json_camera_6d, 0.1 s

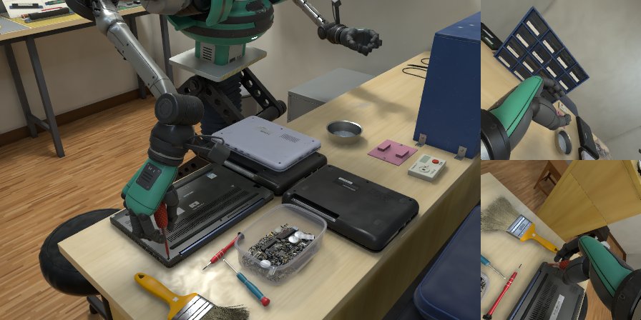R -137 124 764, 8 72 69, -65 56 -51, 10, tips 16 33 124, 24 58 125, 6 56 124, -10 44 56, -22 42 51. L 373 -357 1317, -19 52 -83, -98 -5 20, 42, tips 15 -18 124, 23 -75 126, 6 -75 125, -10 -40 66, -21 -39 60. Base. Camera 584, -2 -86 -51
{"right": {"position": [-0.137, 0.124, 0.764], "rotation": [0.753, 0.410, -0.515, -0.653, 0.564, -0.506], "gripper": 0.010, "thumb": [0.016, 0.033, 0.124], "index": [0.024, 0.058, 0.125], "middle": [0.006, 0.056, 0.124], "ring": [-0.010, 0.044, 0.056], "little": [-0.022, 0.042, 0.051]}, "left": {"position": [0.373, -0.357, 1.317], "rotation": [-0.058, -0.850, -0.524, -0.979, -0.054, 0.195], "gripper": 0.042, "thumb": [0.015, -0.018, 0.124], "index": [0.023, -0.075, 0.126], "middle": [0.006, -0.075, 0.125], "ring": [-0.010, -0.040, 0.066], "little": [-0.021, -0.039, 0.060]}, "base": [0.000, 0.000, 0.000]}

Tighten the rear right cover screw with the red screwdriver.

{"right": {"position": [-0.137, 0.126, 0.766], "rotation": [0.687, 0.447, -0.573, -0.719, 0.531, -0.448], "gripper": 0.001, "thumb": [0.018, 0.050, 0.118], "index": [0.022, 0.049, 0.122], "middle": [0.006, 0.052, 0.123], "ring": [-0.010, 0.044, 0.056], "little": [-0.021, 0.042, 0.050]}, "left": {"position": [0.374, -0.357, 1.317], "rotation": [-0.058, -0.850, -0.524, -0.979, -0.054, 0.195], "gripper": 0.042, "thumb": [0.015, -0.018, 0.125], "index": [0.023, -0.075, 0.126], "middle": [0.006, -0.075, 0.125], "ring": [-0.010, -0.041, 0.066], "little": [-0.021, -0.039, 0.060]}, "base": [0.000, 0.000, 0.000]}
